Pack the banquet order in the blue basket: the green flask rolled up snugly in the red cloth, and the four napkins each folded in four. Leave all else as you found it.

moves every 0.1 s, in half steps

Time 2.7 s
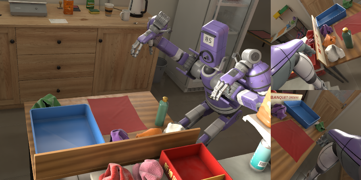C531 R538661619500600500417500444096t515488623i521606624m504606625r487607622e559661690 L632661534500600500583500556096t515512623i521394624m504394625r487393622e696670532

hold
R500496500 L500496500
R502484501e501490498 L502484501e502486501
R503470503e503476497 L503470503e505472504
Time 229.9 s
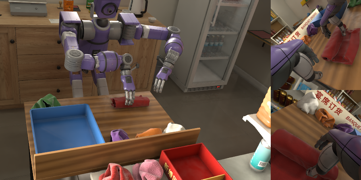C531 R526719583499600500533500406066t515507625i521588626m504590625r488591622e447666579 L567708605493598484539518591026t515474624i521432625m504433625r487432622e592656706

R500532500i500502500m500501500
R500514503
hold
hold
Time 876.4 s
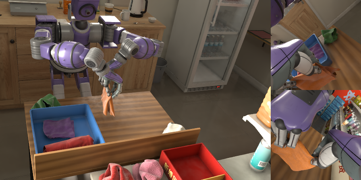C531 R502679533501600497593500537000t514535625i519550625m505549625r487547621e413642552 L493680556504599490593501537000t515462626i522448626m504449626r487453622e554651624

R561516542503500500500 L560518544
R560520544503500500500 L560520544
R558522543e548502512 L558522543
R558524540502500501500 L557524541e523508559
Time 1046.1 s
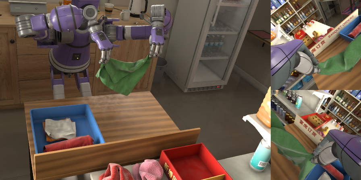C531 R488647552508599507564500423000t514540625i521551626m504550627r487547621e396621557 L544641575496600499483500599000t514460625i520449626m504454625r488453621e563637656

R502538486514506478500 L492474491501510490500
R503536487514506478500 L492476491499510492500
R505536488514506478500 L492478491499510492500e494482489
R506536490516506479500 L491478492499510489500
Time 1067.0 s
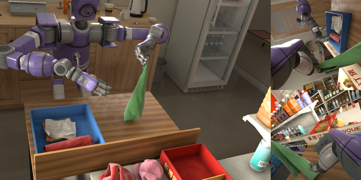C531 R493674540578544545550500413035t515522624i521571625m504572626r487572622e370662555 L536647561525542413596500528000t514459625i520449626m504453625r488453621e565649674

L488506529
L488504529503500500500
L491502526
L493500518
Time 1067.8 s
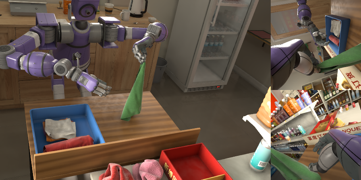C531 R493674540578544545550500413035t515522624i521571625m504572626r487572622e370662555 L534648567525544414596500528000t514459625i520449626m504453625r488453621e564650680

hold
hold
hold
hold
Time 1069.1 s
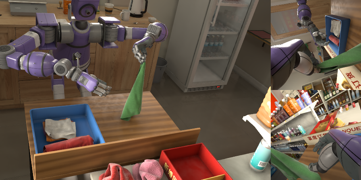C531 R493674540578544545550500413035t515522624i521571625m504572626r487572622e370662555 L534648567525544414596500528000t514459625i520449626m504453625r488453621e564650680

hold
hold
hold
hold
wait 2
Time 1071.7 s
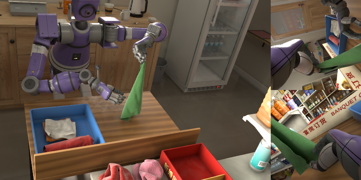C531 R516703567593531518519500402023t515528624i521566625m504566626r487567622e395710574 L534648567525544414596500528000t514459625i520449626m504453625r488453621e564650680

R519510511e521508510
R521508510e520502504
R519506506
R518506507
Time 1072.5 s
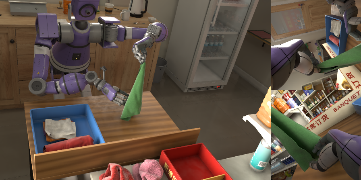C531 R523705570594531517517500402023t515528624i521566625m504566626r487567622e403713577 L534648567525544414596500528000t514459625i520449626m504453625r488453621e564650680

R513504506
R512502505
hold
hold
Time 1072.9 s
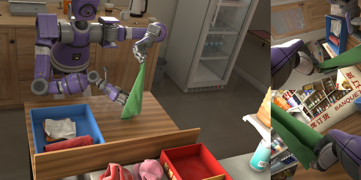C531 R525706571594531517517500402023t515528624i521566625m504566626r487567622e405713578 L534648567525544414596500528000t514459625i520449626m504453625r488453621e564650680

R500500500
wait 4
Ri500499500m500499500r500499500
R501500498t500505500i500495500m500495500r500495500
Rr500495500
R503500497i500495500m500494500r500495500
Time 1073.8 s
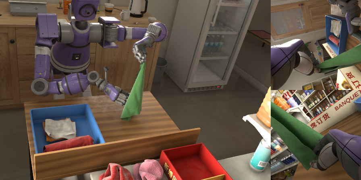C531 R526706571594531517517500402016t515531624i521563626m504563626r487563622e405713578 L534648567525544414596500528000t514459625i520449626m504453625r488453621e564650680

R503500497t500504500i500495500m500494500r500495500
R503500497i500495500m500494500r500495500
Rt500503500i500494500m500494500r500494500
R501500498t500504500i500494500m500494500r500494500
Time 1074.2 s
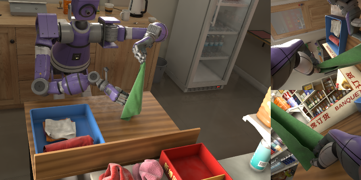C531 R526706570594531516517500402006t515535624i521557626m504555626r487557622e406713578 L534648567525544414596500528000t514459625i520449626m504453625r488453621e564650680

Rt500504500i500494499m500494499r500494500
Rt500504500i500494499m500494499r500494500
Rt500504500i500495499m500495500r500494500
Rt500505500i500495499
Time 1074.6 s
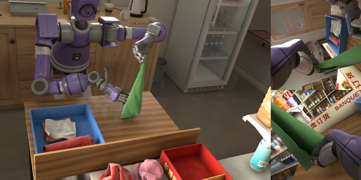C531 R526706570594531516517500402000t515537625i521551626m504549626r487549622e406713578 L534648567525544414596500528000t514459625i520449626m504453625r488453621e564650680

Rt500507500
Ri499497499
Rt501511496i499495498m500496498
Rt502517493i498490496m501494496
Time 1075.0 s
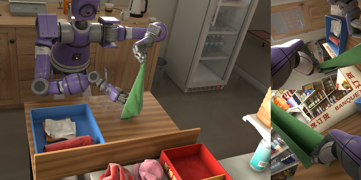C531 R526706570594531516517500402000t515539626i521551626m504549627r487547622e406713578 L534648567525544414596500528000t514459625i520449626m504453625r488453621e564650680

Rt502522491i498487495m501493496
hold
hold
hold
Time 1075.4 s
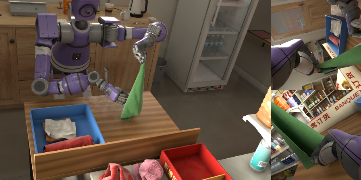C531 R526706570594531517517500402000t514539625i520550625m504548626r487547622e406713578 L534648567525544414596500528000t514459625i520449626m504453625r488453621e564650680

hold
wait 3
R490482499498498506500e497482479 L505488504503492508500
R481464497495498512500e495466464 L508476509507484514500
R474456496494498516500e497460458 L509468514508480515500
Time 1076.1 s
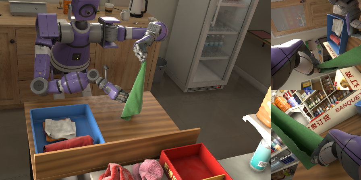C531 R524703570592535517518499402000t514539625i520550625m504548626r487547622e405710574 L535646568528547416594504533000t514459625i520449626m504453625r488453621e564649680

R474460496496498517500e497462463 L508470512508480515500
R476462497497496516500e499462465 L509476511507480517500
R477462499497496516500e499460467 L509478511507480517500
R476464497496498517500e501460469 L508482512508480518500
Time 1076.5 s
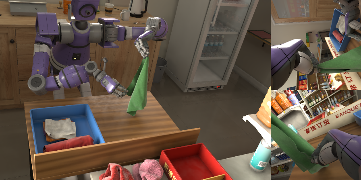C531 R519695569587546517520499402000t514539625i520550625m504548626r487547622e405702567 L537641571533555423588512546000t514459625i520449626m504454625r488453621e564648680

R479464497494498516500e504460471 L508484512507480517500
R479470497494498516500 L509490511508480515500
R479470497496496517500 L509492511508478515500
R479472497496496517500 L508494509508478515500
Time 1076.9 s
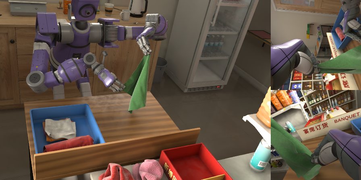C531 R514689569581556517522497402000t514539625i520550625m504548626r487547622e405695562 L539639574537563432578519560000t514459625i520449626m504454625r488453621e564647680

R479472497496498517500 L506494511507480517500
R479474497495498515500 L508494512508480518500e499492502
R480474499495496515500 L509494511508480518500e498488499
R480478499496498517500 L508496509508480515500
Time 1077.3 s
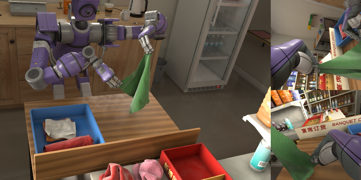C531 R509684568574566516524497403000t514539625i520550625m504548626r487547622e405687558 L540638576538571441566524571000t514459625i520449626m504454625r488453621e564645679

R480476499496498517500 L508498509508480515500
R482478500496496517500 L506500511508480515500
R480478499496496517500 L506502511507480517500
R483478498496498517500 L505504510508480518500
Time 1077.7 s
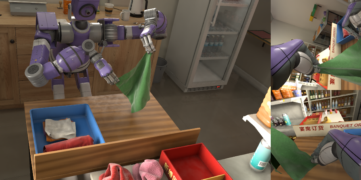C531 R505680568565575515526497404000t514539625i520550625m504548626r487547622e407680555 L542638579538579451552526581000t514459625i520449626m504454625r488453621e564644678

R483478498495498515500e503462487 L506506508510480516500
R484480500495498515500 L506510508508478515500
R483480498496496517500 L505512510508478515500
R484480500496496517500 L504512511507480517500
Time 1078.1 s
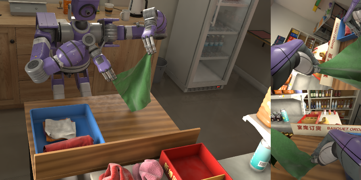C531 R501676568557581514528497404000t514539625i520550625m504548626r487547622e408673553 L543640581535585460538526589000t514459625i520449626m504454625r488453621e564644677

R484480500496498517500 L505512510507480517500
R484478500496498517500e507458492 L503512508508480518500
R486478501496498517500e507452492 L503512508510480516500
R487480499495498515500e502450494 L502512510508480515500
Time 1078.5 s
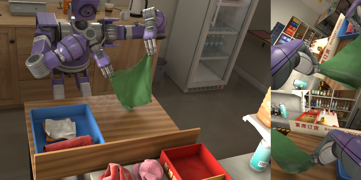C531 R497672568545589512530497405000t514539625i520550625m504548626r487547622e410664551 L543643583529591471520524595000t514459625i520449626m504454625r488453621e564643677

R489478501495498515500e500448494 L502514510508480515500
R487476499496496517500e504448498 L501514508507480517500
R487478502496496517500e506454500 L502516507508480515500
R489478501496496517500e504450501 L502518507508480515500
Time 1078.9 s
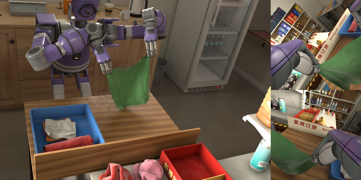C531 R495668568536593510533497405000t514539625i520550625m504548626r487547622e410654551 L543646585523595478505521598000t514459625i520449626m504454625r488453621e564643676

R490478502496498517500e504452501 L501516508510480516500
R490478502497498516500e503454503 L499516507508478518500
R490478502495498515500e502454504 L499516507507478517500
R490478502494498516500e503452508 L499516507508480515500e501500496
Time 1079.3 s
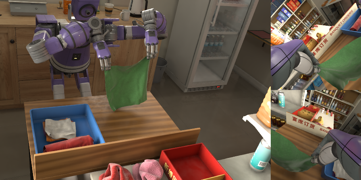C531 R492663568524597507534498406000t514539625i520550625m504548626r487547622e411644552 L543650587513598488486514598000t514459625i520449626m504454625r488453621e564643675

R492476503494496516500e505452510 L498514506508480515500e500492497
R492476503496496517500e505454510 L499516507507480517500
R492476501497498516500e505452512 L498516509507480517500
R493476502497498516500e505456512 L498518509508480518500
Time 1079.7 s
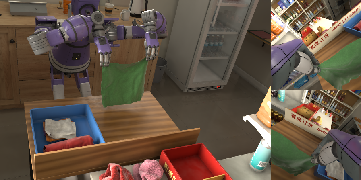C531 R489658568512599504536499407000t514539625i520550625m504548626r487547622e412635554 L542653589502600494471506596000t514459625i520449626m504454625r488453621e564642675

R493478502495498515500e507460514 L498516506508482515500
R496486502496498510500 L500510503505488510500
R499494502
hold
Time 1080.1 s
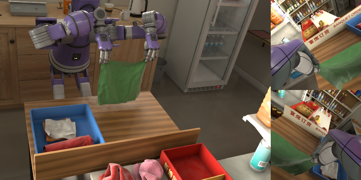C531 R488655569505600502538500407000t514539625i520550625m504548626r487547622e413629555 L542655590495600498463500593000t514459625i520449626m504454625r488453621e564642674

hold
hold
hold
hold
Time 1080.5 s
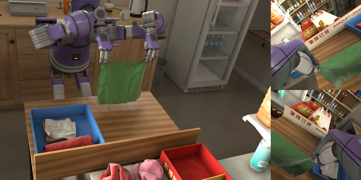C531 R488655569505600502538500407000t514539625i520550625m504548626r487547622e413629555 L542655590495600498463500593000t514459625i520449626m504454625r488453621e564642674

hold
hold
hold
hold
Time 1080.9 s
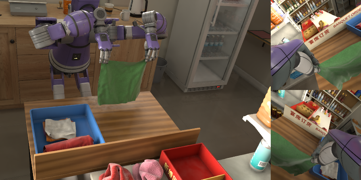C531 R488655569505600502538500407000t514539625i520550625m504548626r487547622e413629555 L542655590496600498463500593000t514459625i520449626m504454625r488453621e564642674

hold
hold
hold
hold
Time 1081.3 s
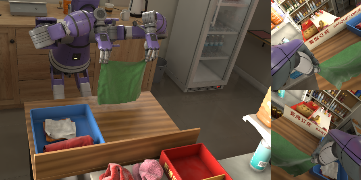C531 R488655569505600502538500407000t514539625i520550625m504548626r487547622e413629555 L542655590496600498463500593000t514459625i520449626m504454625r488453621e564642674

hold
R501522496e493498499 L501522496
R504542490e487496499 L502542491
R506548484e484494500 L507548485
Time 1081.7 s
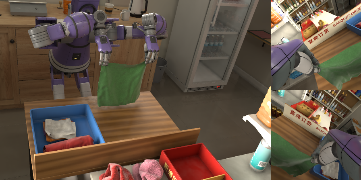C531 R489659568505600502538500407000t514539625i520550625m504548626r487547622e412629555 L542659589496600498463500593000t514459625i520449626m504454625r488453621e564644675

R509538481e486490501 L509540481
R509528474 L511528475
R512522468 L512522468
R516518461 L517516459
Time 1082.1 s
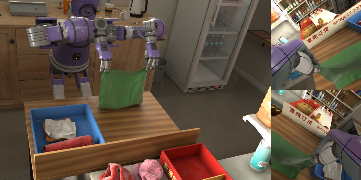C531 R491666563505600502538500407000t514539625i520550625m504548626r487547622e410629555 L544666584495600498463500593000t514459625i520449626m504454625r488453621e565645673

R518514455 L518514455
R519512453 L518514455
R518514455 L518514455
R517518459 L518516458
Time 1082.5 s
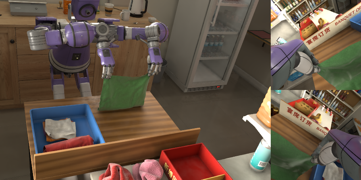C531 R494669553505600502538500407000t514539625i520550625m504548626r487547622e411633554 L548669575495600498463500593000t514459625i520449626m504454625r488453621e565645666

R517520459 L517520459
R517522459 L517522459
R516524461 L516524461
R514526462 L516526463
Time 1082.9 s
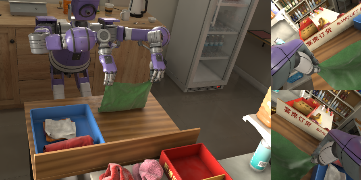C531 R498673545505600502538500407000t514539625i520550625m504548626r487547622e412636553 L552673566495600498463500593000t514459625i520449626m504454625r488453621e565645660

R514526462 L516526463
R516526463 L516526463
R516528463 L514528462e495498472
R515530465 L515530465e497500473
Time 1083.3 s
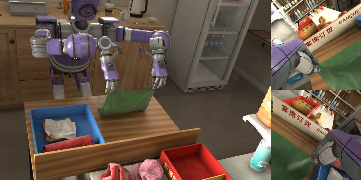C531 R501679537505600502538500407000t514539625i520550625m504548626r487547622e414640553 L555679559495600498463500593000t514459625i520449626m504454625r488453621e564646654

R515530465 L515528465
R513530464 L515530465
R513528464 L514528462
R514528462 L514528462
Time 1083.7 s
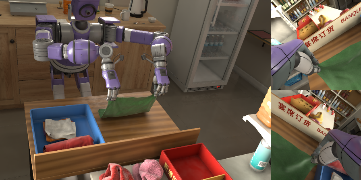C531 R504685530505600502538500407000t514539625i520550625m504548626r487547622e416644553 L558685551495600498463500593000t514459625i520449626m504454625r488453621e563648649

R517530462 L516530461
R517530462 L516530463
R515532465 L515530465
R513532466 L513532466
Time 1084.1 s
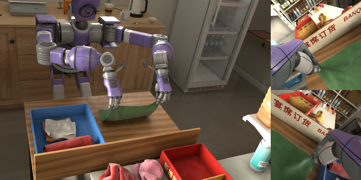C531 R507691522505600502538500407000t514539625i520550625m504548626r487547622e420648553 L561691544495600498463500593000t514459625i520449626m504454625r488453621e562650642

R512534471 L512534468
R509536474 L511536475
R507538480e514514502 L509538481
R506542484 L507542485e495510485
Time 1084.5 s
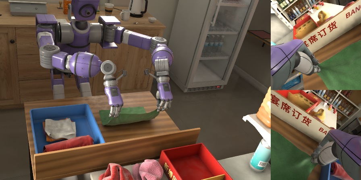C531 R509699516505600502538500407000t514539625i520550625m504548626r487547622e423652554 L563699538495600498463500593000t514459625i520449626m504454625r488453621e560653637

R505542488 L505542488
R502528494 L502528494
hold
L500500500
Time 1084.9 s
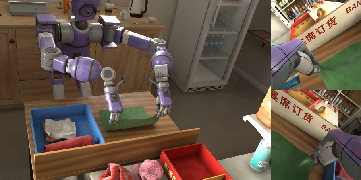C531 R510705515505600502538500407000t514539625i520550625m504548626r487547622e424655554 L564705536495600498463500593000t514459625i520449626m504454625r488453621e560655635

hold
hold
R493492520496500499500 L493492520497500500500
R483484544493500496500 L483484541494500498500
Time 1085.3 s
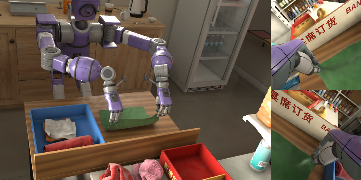C531 R510704516505600501538499407000t514539625i520550625m504548626r487547622e423655554 L563704538495600497463501593000t514459625i520449626m504454625r488453621e560655637

R478482555490500496500 L480480554491500495500
R480486554491500498500 L478486553490500496500
R482492551493500496500 L481492550491500498500
R482496548493500496500 L483496547491500498500
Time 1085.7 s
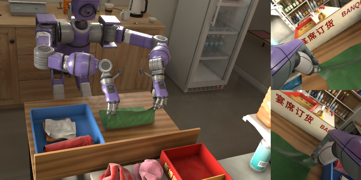C531 R505701527508599494538491408000t514539625i520550625m504548626r487547622e416654552 L559701548498600490463508592000t514459625i520449626m504454625r488453621e564655650

R481498550493500496500e480494496 L483498547493500496500
R482500548491500498500e484492497 L483500547493500496500
R482506548491500498500 L483506547491500498500
R483514547490500496500 L483516544490500496500
